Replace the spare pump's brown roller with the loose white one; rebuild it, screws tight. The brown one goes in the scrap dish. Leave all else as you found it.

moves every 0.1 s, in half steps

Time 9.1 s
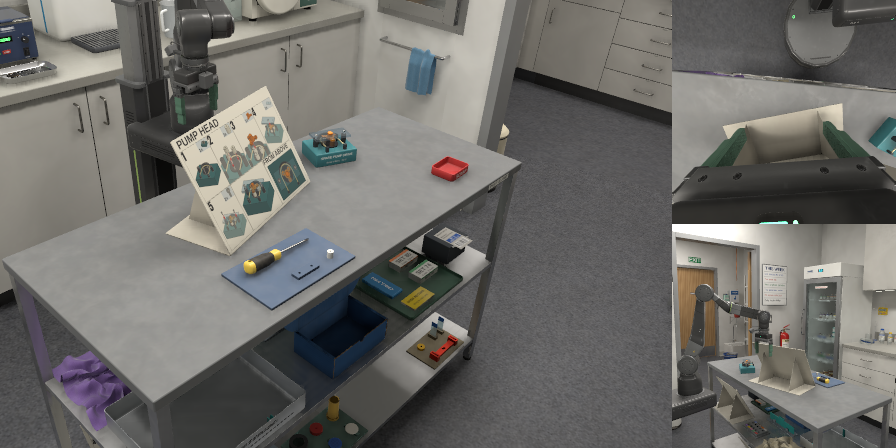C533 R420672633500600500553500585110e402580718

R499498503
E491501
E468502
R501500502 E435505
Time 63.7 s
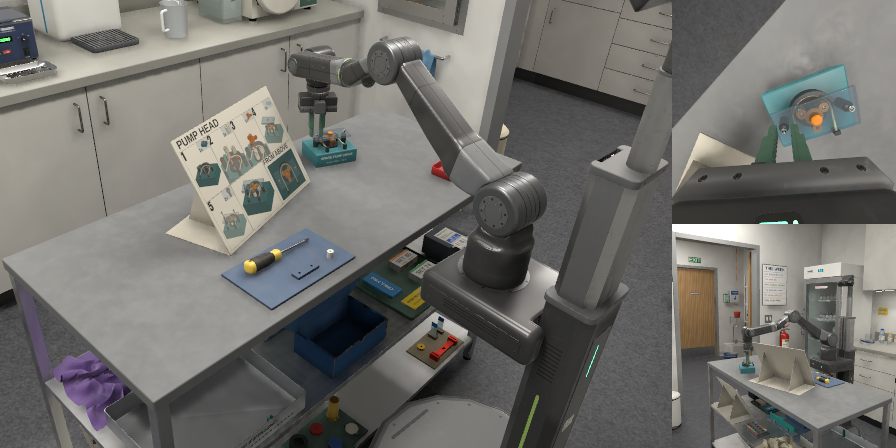C533 R497707687500600500598500519013e542620610

hold
R501498499500508500500
R501498499500548500500
R503498497500592500500
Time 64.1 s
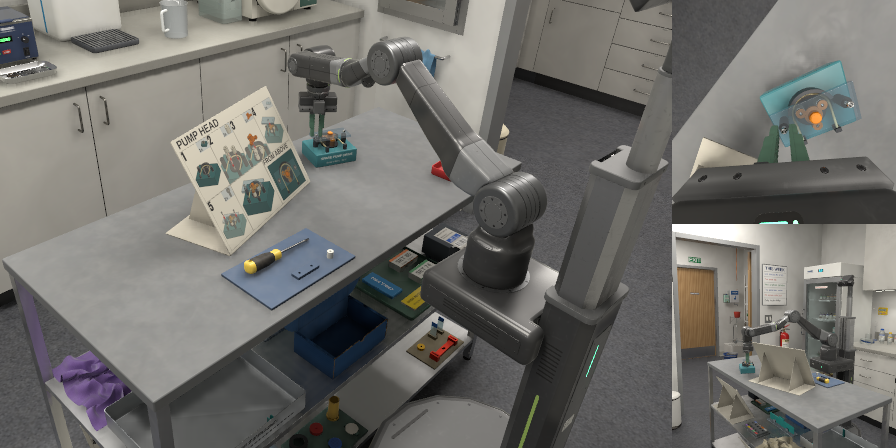C533 R497706687500600500599500513013e542620610

R503498497500614500500
R501498499500618500500
R500498500500618500500
R501498499500618500500
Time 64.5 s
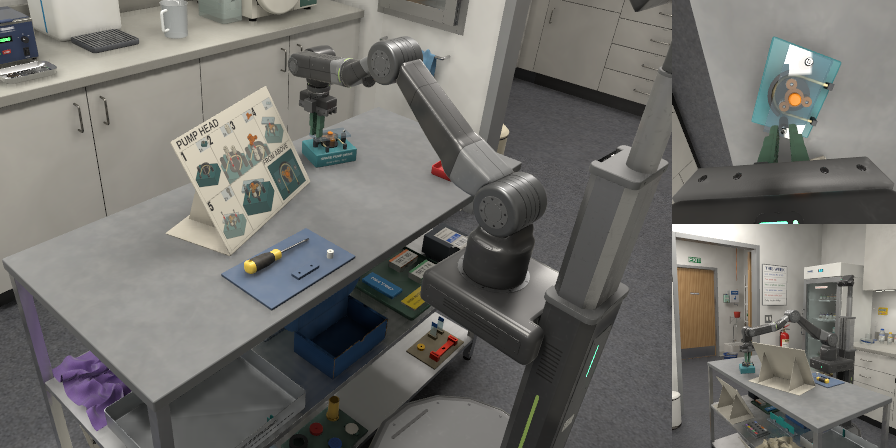C533 R497706687500600500569500427013e542620610

R500498497500616500500
R500498497500616500500
R501498499500618500500
R501498499500618500500
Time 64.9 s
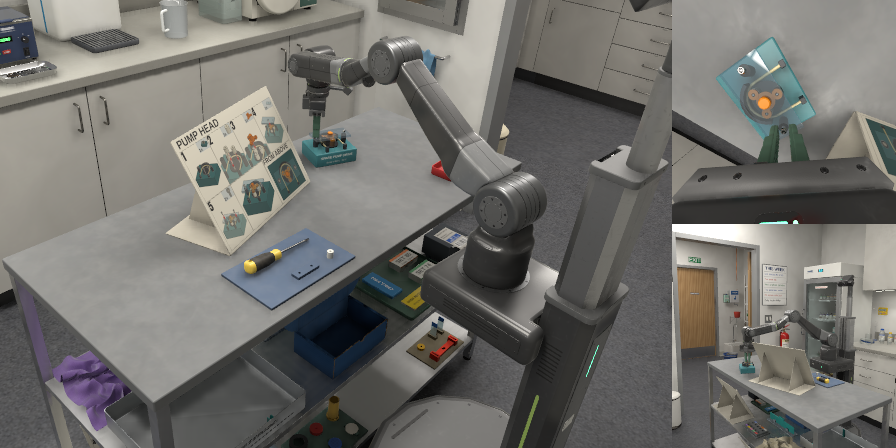C533 R497706687500600500488500401013e542619610

R501498499500618500500
R501498499500616500500
R501498499500616500500
R500498497500618500500
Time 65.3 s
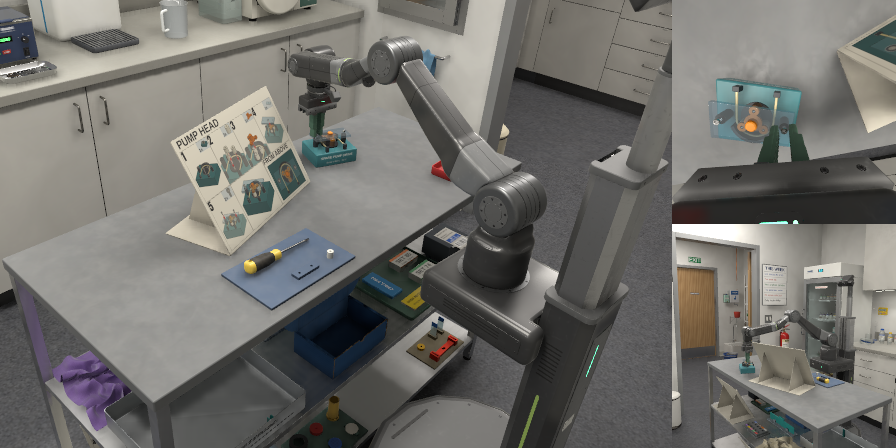C533 R497706687500600500417500445013e542620610

R500500497500618500500
R501498499500618500500
R501498499500618500500
R503498497500616500500
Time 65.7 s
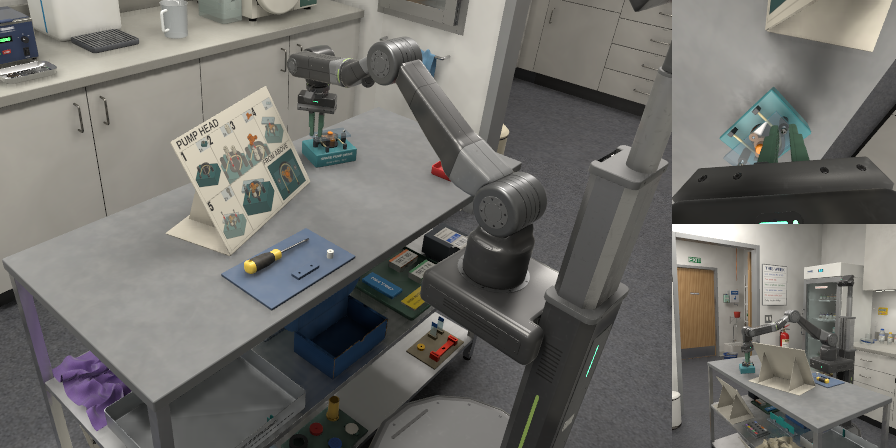C533 R497706687501600500404500529013e542620610

R503498497500616500500
R501498499501618501500
R501498499501618501500
R501498499500618500500
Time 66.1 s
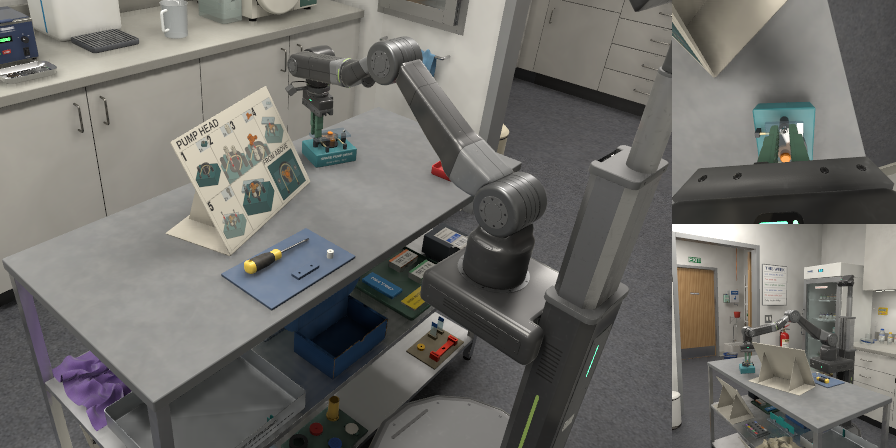C533 R497706687500600500461500592013e542620610

R501498499500616500500
R501500499500608500500
R500498497500570500500
hold
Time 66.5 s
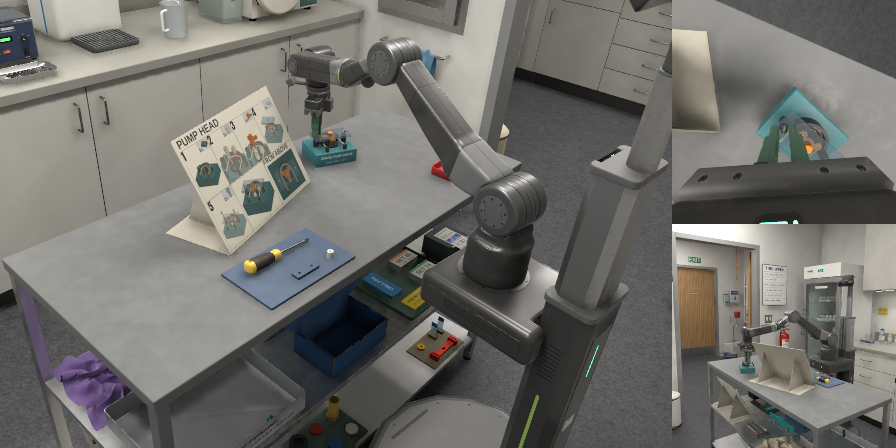C533 R497706687500600500532500595013e542620610

hold
R503498497
hold
R501498499501500501486
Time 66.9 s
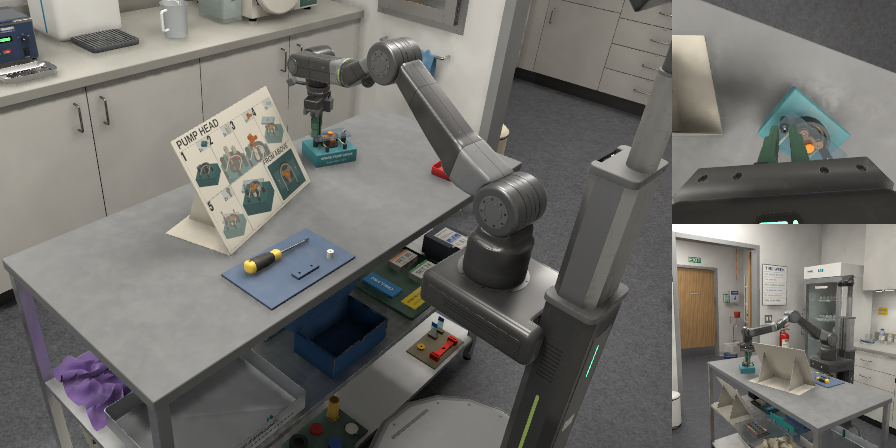C533 R497706686501600500533500594013e542620610

hold
R501498499500500500500
hold
R501498499500492500500
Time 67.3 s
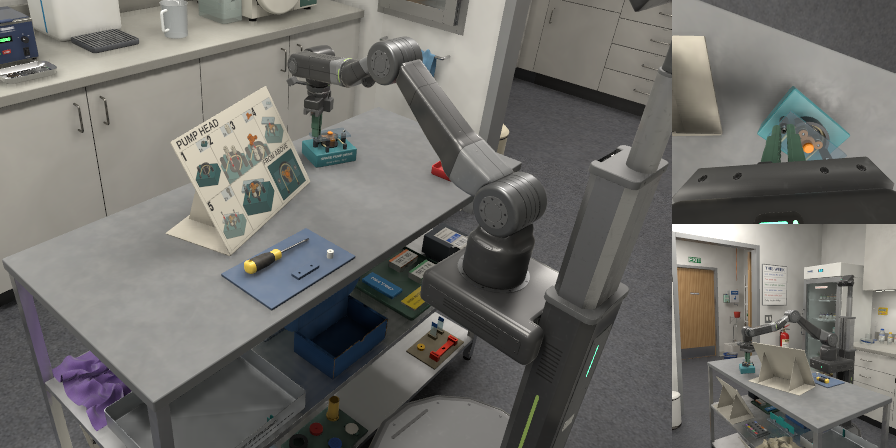C533 R497706687500600500533500594007e542620610

R501498499500452500500
R501498499500408500500
R500498497500386500500
R500498497500384500500
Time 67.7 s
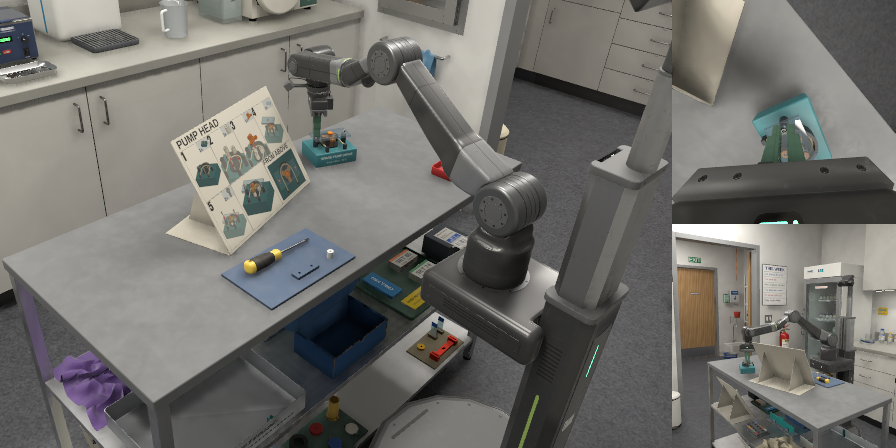C533 R497706687500600500488500599007e542620610

R500498497500384500500
R500498497500382500500
R501498496500382500500
R501498496500382500500
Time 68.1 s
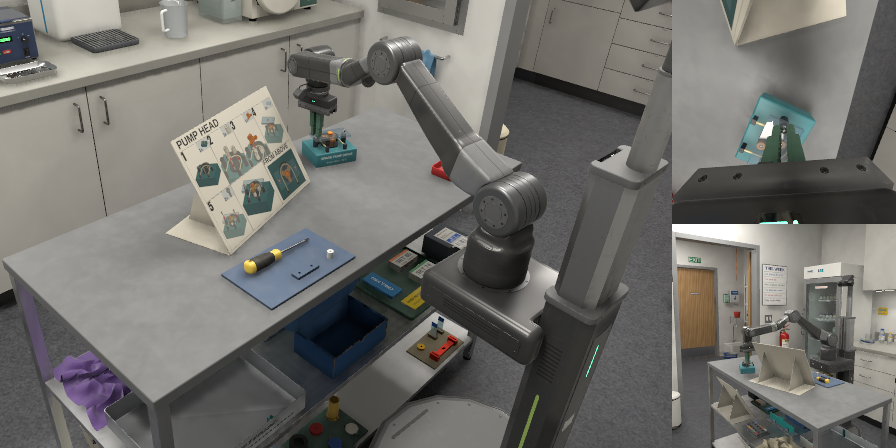C533 R497706687500600501411500545007e542620610

R501498496500382500500
R503498497499384499500
R503498497499384499500
R503498497499382499500
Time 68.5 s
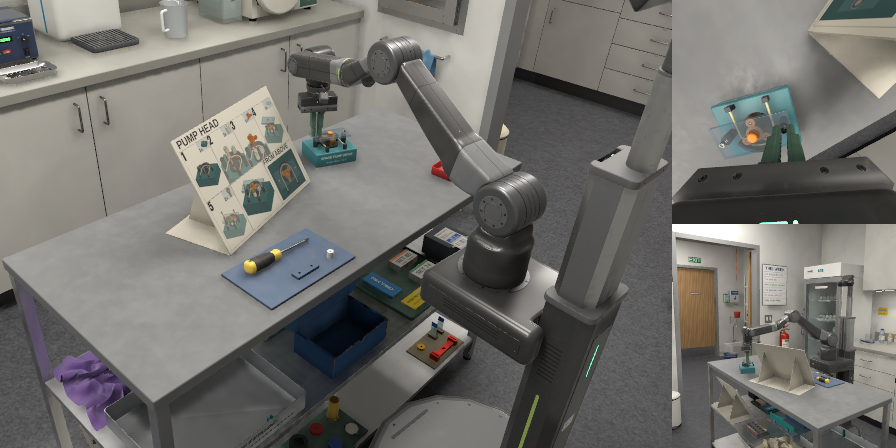C533 R497706687500600500404500471007e542619610

R503498497500382500500
R503498497500382500500
R503498497500384500500
R503498497499384499500
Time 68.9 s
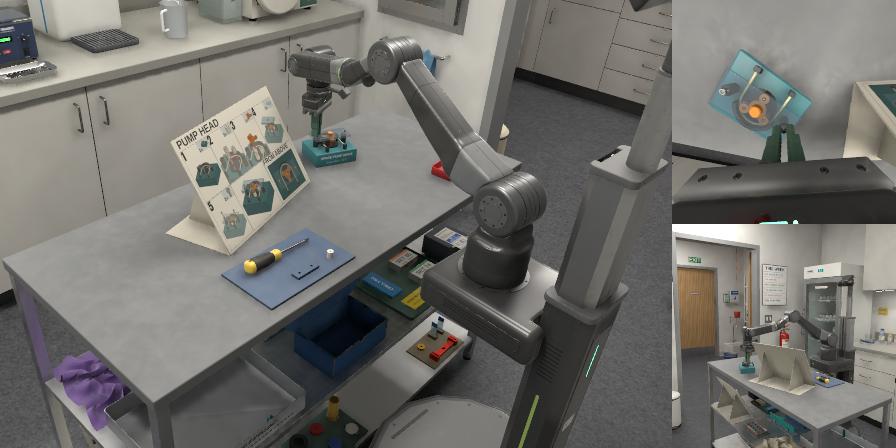C533 R497706687499600500471500404007e542619610

R503498497500382500500
R503498497500382500500
R503498497500384500500
R503498497501384499500
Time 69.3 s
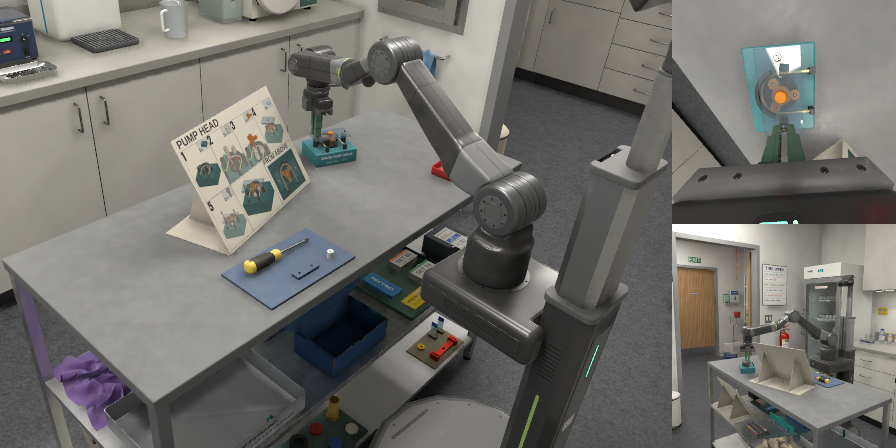C533 R497706687499600500545500411007e542620610

R503498497500382500500
R503498497500382500500
R501498499500382500500
R501498499500390500510
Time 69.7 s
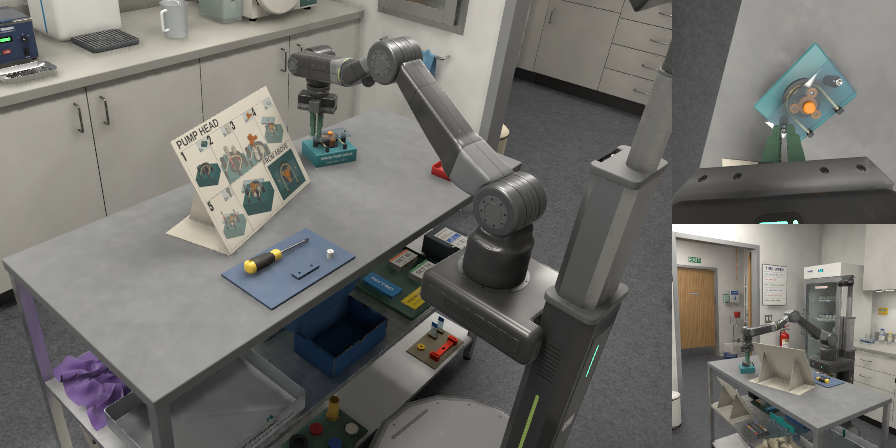C533 R497706687500600500599500488007e542620610

R501498499500432500506
R501498499500476500500
hold
hold
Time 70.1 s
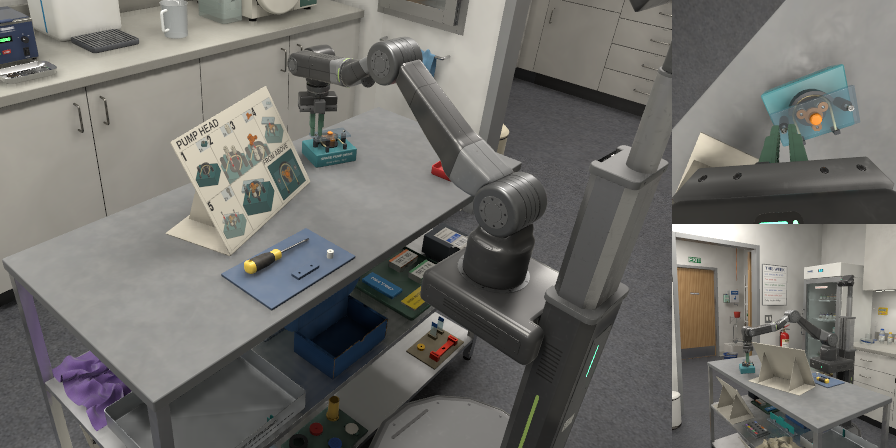C533 R497706687500600499598500519013e542620610

hold
R501500499500508500500
R501498499500548500500
R501498499500592500500
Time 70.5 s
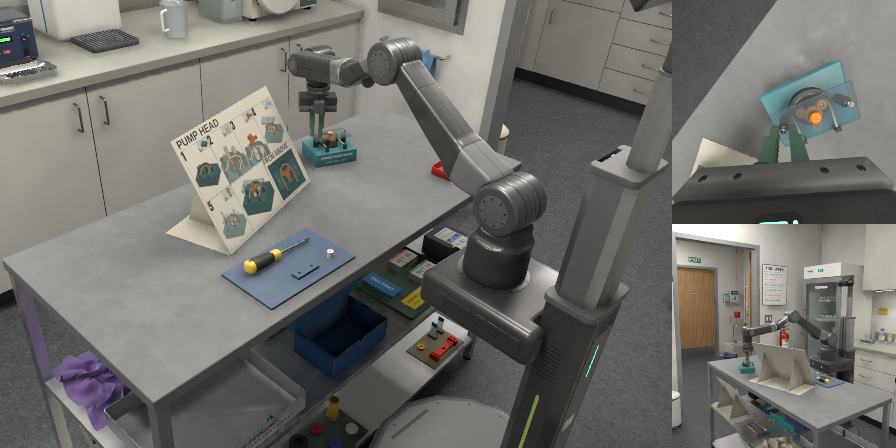C533 R497706687500600499600500504013e542620610

R503498497500614500500
R503498497500616500500
R501498499501616499500
R500498497501618499500
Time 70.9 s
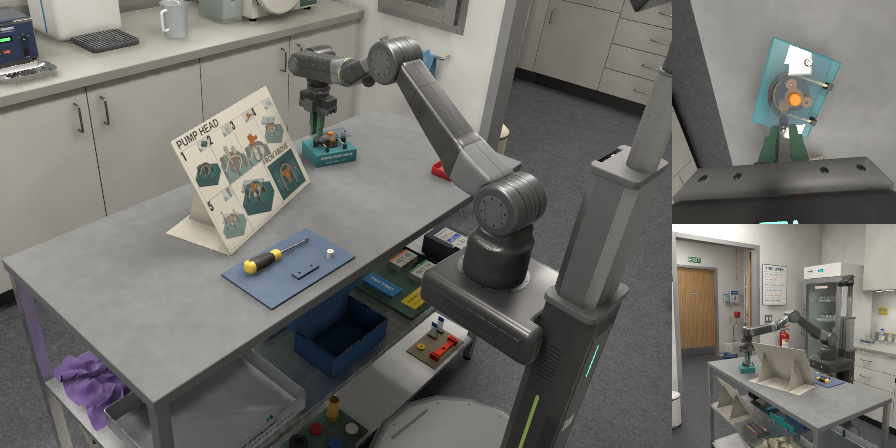C533 R497706687500600499576500435013e542620610

R500498497500618500500
R501498499500618500500
R501498499500618500500
R501498499500616500500
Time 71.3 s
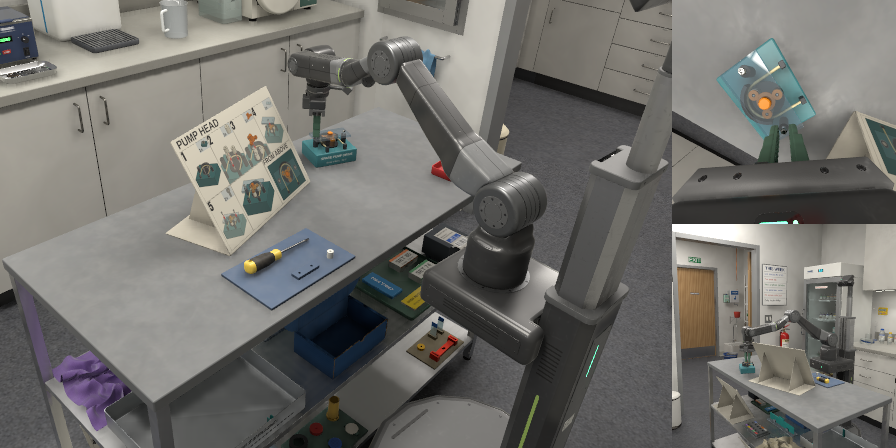C533 R497706687500600500499500400013e542620610

R501498499500616500500
R501498499500618500500
R500500497500618500500
R500498497500616500500
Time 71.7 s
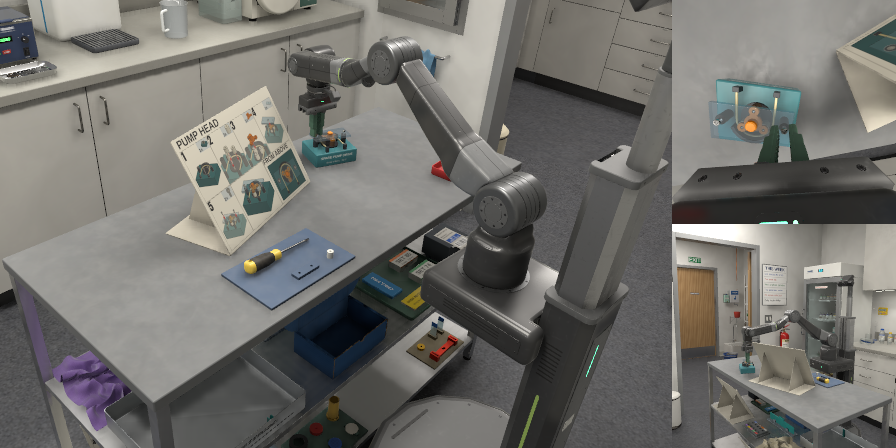C533 R497706687500600500416500445013e542620610

R501498499500616500500
R501498499500618500500
R501498499500618500500
R501498499500618500500
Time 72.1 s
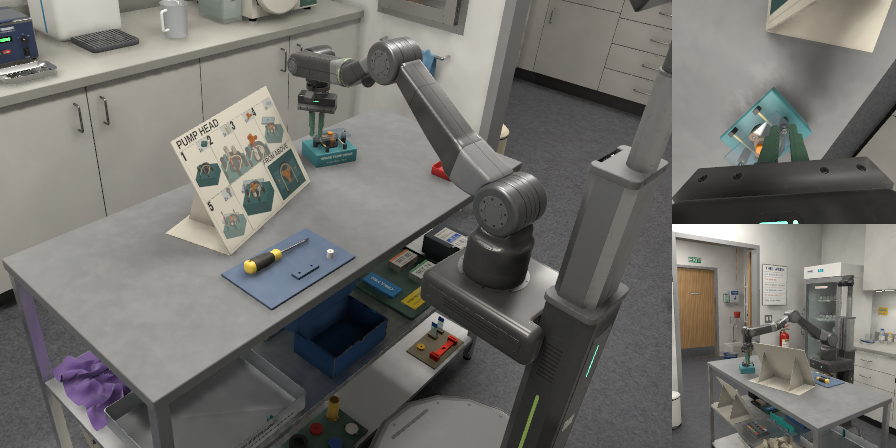C533 R497706687500600500404500529013e542620610

R501498499500618500500
R503498497500616500500
R503498497500616500500
R501498499500618500500
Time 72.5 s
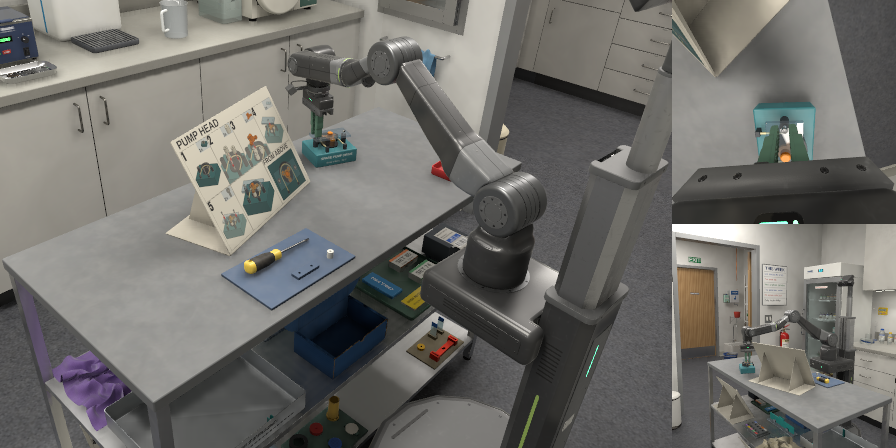C533 R497706687500600499450501587013e542620610

R501498499500618500500
R500500497501610499486
R500498497501568499500
R500498497500524500500
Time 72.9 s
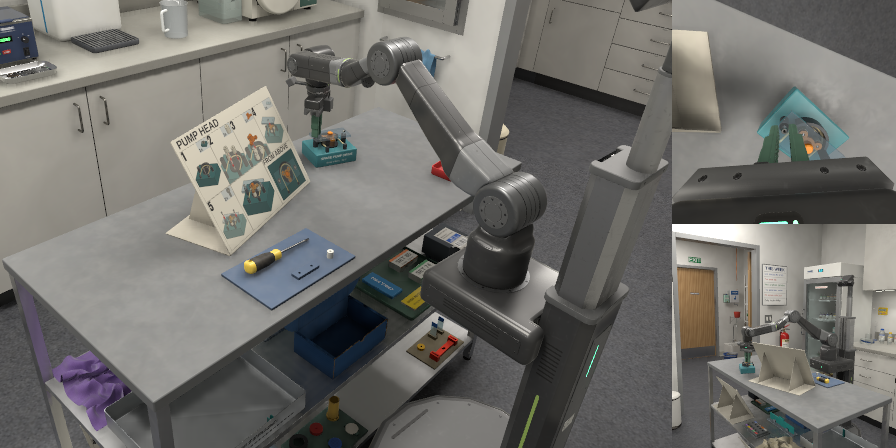C533 R497706686501600500529500596013e542620610

hold
hold
hold
R501498499500492500500
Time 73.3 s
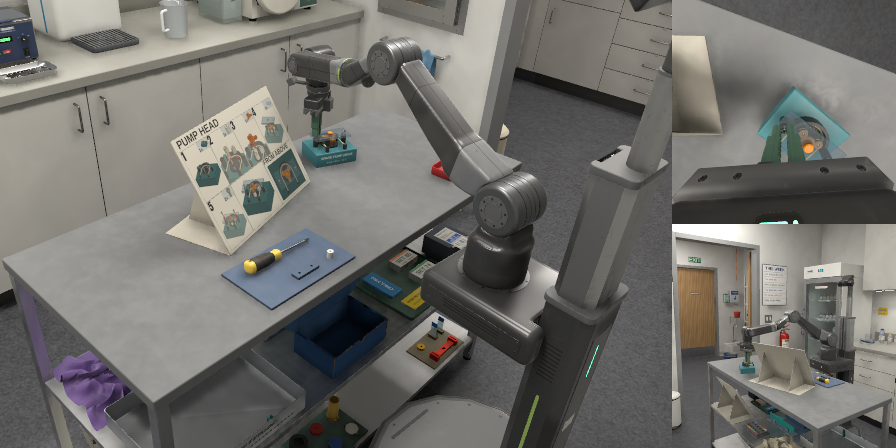C533 R497706687500600499533500595007e542620610

R501498499500452500500
R501498499501408501500
R501498499501388501500
R501498499500384500500
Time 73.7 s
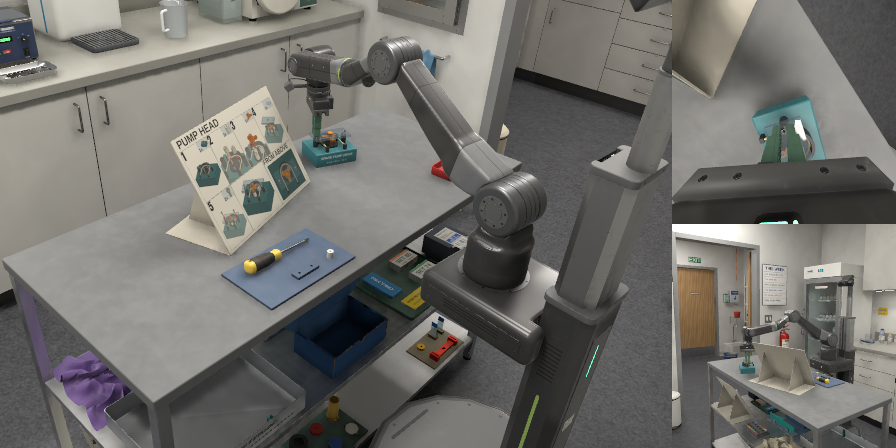C533 R497706687500600500478500597007e542620610

R501498499500382500500
R501498499500382500500
R501498499500382500500
R501498499500382500500
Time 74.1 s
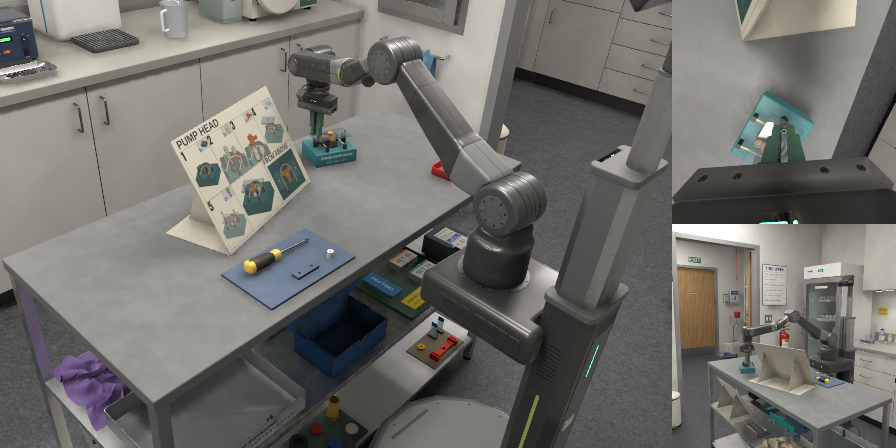C533 R497706687500600500411500545007e542620610

R503498497500384500500
R503498497500384500500
R503498497500382500500
R503498497500382500500
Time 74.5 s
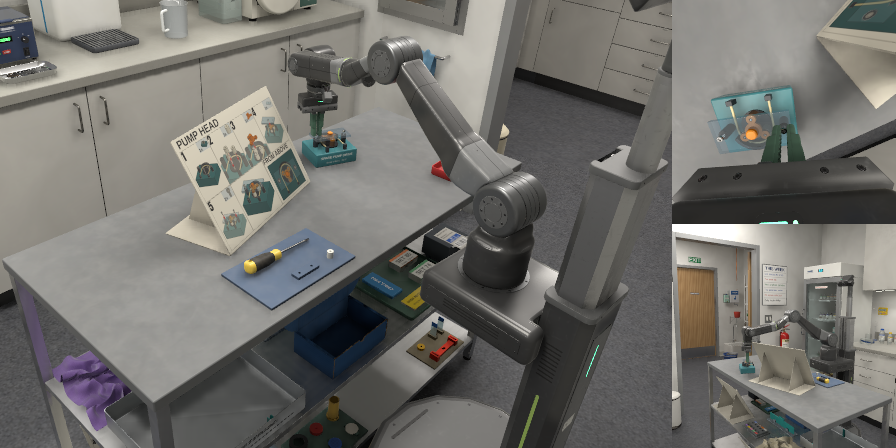C533 R497706687500600500408500461007e542619610

R503498497500384500500
R503498497501384499500
R503498497501382499500
R503498497500382500500
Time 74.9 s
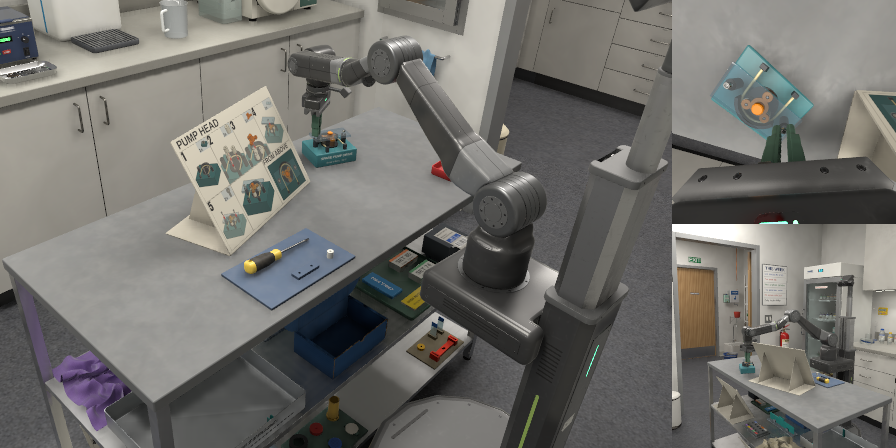C533 R497706687500600500482500402007e542619610

R503498497500382500500
R501498499500382500500
R501498499501384499500
R501498499501384499500
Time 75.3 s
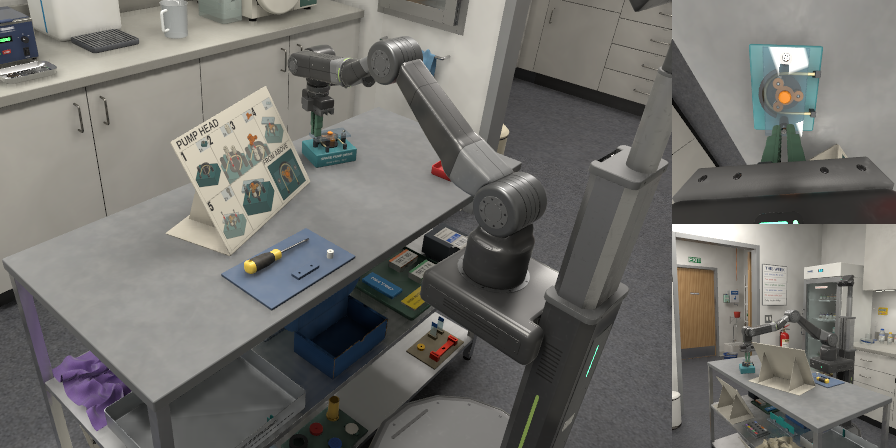C533 R497706687500600500563500422007e542620610

R501498499500382500500
R501498499500382500500
R501498499500382500500
R501498499500390500500
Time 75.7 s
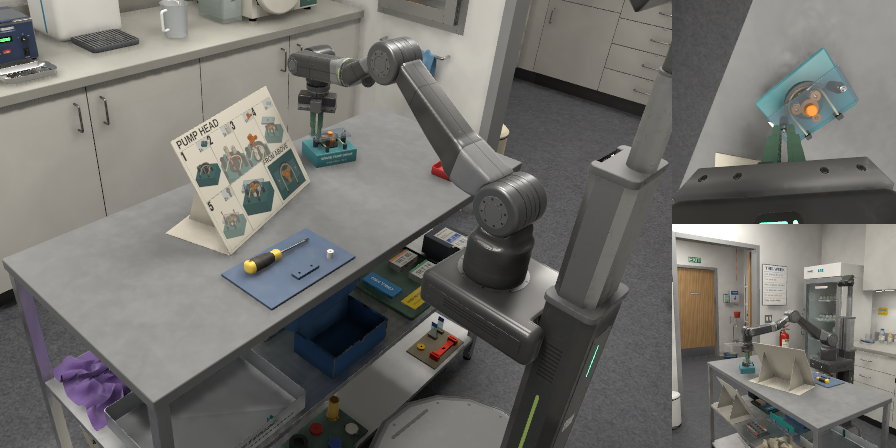C533 R497706687500600500600500499007e542620610

R501498499500432500500
R501500499500476500500
hold
hold
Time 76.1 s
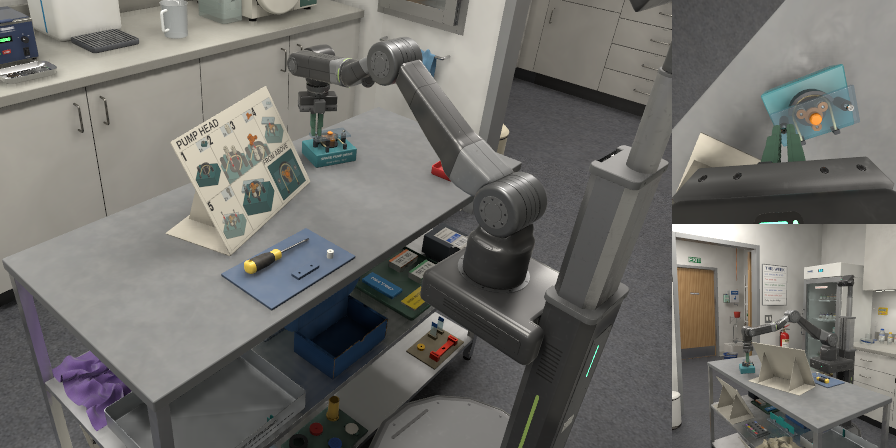C533 R497706687500600499598500519007e542620610

R501500499501500501510
R501500499501500501506
R501500499500500500500
hold
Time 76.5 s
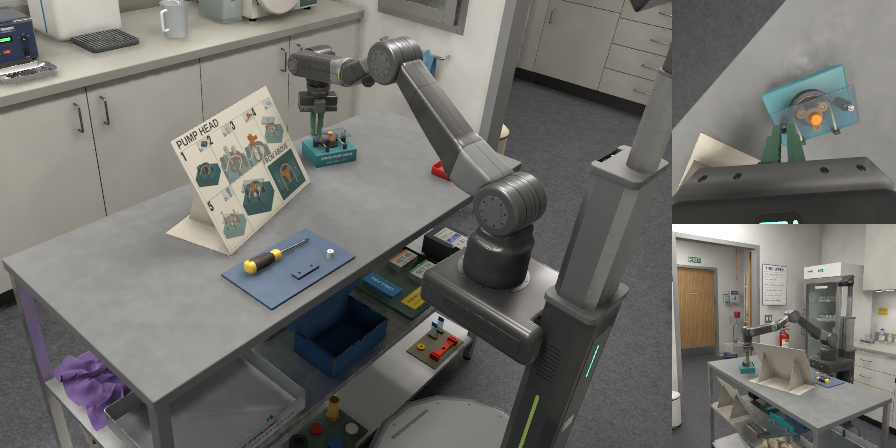C533 R497706687500600500598500519007e542620610

hold
hold
R503496497500508500500
R503496497500548500500
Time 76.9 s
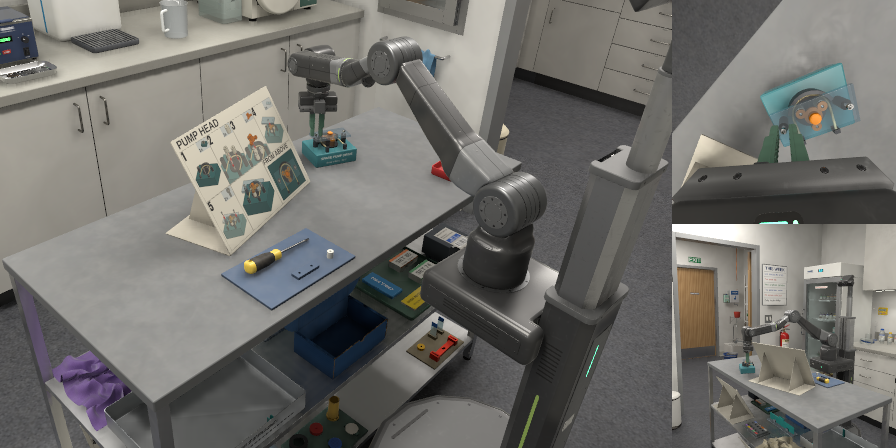C533 R497706687500600500599500517013e542620610

R501498499500592500500
R500498497500614500500
R500498497500616500500
R501498499500616500500
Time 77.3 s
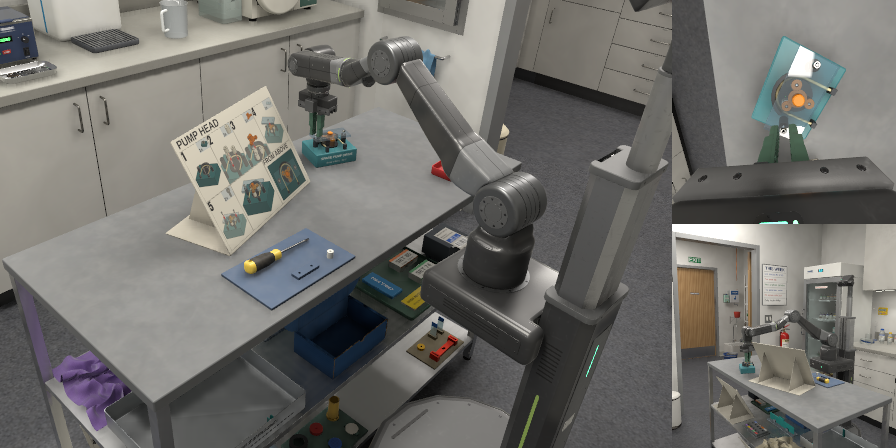C533 R497706686500600500576500436013e542620610

R501498499500618500500
R501498499500618500500
R501498499500618500500
R501498499500618500500
